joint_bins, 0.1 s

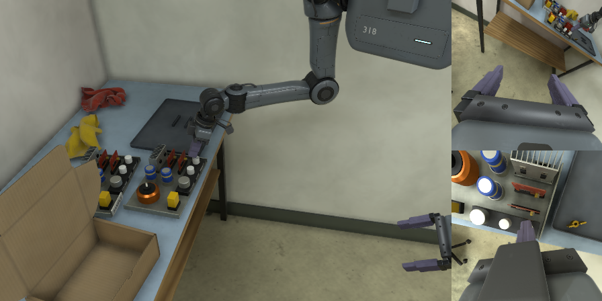R joints -10 -6 42 106 -7 -72 8, 335 -519 69, 27 -25 -93, -68 -74 0, 0. L joints 15 70 -58 107 -20 17 -125, 380 208 153, 29 -80 -52, -83 -48 29, 94. Torso joints 600. Base. Camera 1125 301 921, -61 -52 -60, -63 78 -4

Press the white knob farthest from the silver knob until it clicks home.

128 128 128 128 128 128 128 0 128 128 128 128 128 128 128 255 128 128 128 128
